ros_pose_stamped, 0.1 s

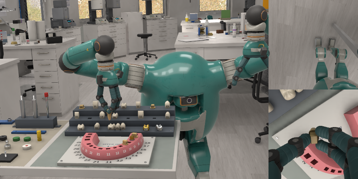R 485 -337 128, -1 1 -100, 63 77 0, 5, tips 0 -11 146, 12 11 147, -12 11 147. L 499 199 208, 0 0 -100, 0 -100 0, 126, tips 0 75 145, 12 -74 147, -12 -74 147. Base. Camera 1867 -270 510, -97 2 -22, 3 100 -4
right_pose: {position: {x: 0.4845, y: -0.3374, z: 0.1284}, orientation: {x: -0.337, y: -0.942, z: -0.001, w: 0.006}}
right_gripper: {position: 0.0048}
right_thumb: {thumb_x: 0.0000, thumb_y: -0.0111, thumb_z: 0.1455}
right_index: {index_x: 0.0115, index_y: 0.0110, index_z: 0.1465}
right_middle: {middle_x: -0.0115, middle_y: 0.0106, middle_z: 0.1465}
left_pose: {position: {x: 0.4991, y: 0.1992, z: 0.2085}, orientation: {x: 1.000, y: 0.000, z: 0.000, w: 0.001}}
left_gripper: {position: 0.1261}
left_thumb: {thumb_x: 0.0000, thumb_y: 0.0751, thumb_z: 0.1454}
left_index: {index_x: 0.0115, index_y: -0.0740, index_z: 0.1466}
left_middle: {middle_x: -0.0115, middle_y: -0.0740, middle_z: 0.1465}
base: {forward: 0.0000, left: 0.0000, turn_left: 0.000}

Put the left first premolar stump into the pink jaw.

right_pose: {position: {x: 0.5375, y: -0.3636, z: 0.1164}, orientation: {x: -0.449, y: -0.894, z: 0.001, w: 0.003}}
right_gripper: {position: 0.0004}
right_thumb: {thumb_x: 0.0000, thumb_y: -0.0061, thumb_z: 0.1430}
right_index: {index_x: 0.0115, index_y: 0.0063, index_z: 0.1447}
right_middle: {middle_x: -0.0115, middle_y: 0.0060, middle_z: 0.1448}
left_pose: {position: {x: 0.4992, y: 0.1993, z: 0.2083}, orientation: {x: 1.000, y: 0.000, z: 0.000, w: 0.001}}
base: {forward: 0.0000, left: 0.0002, turn_left: 0.000}
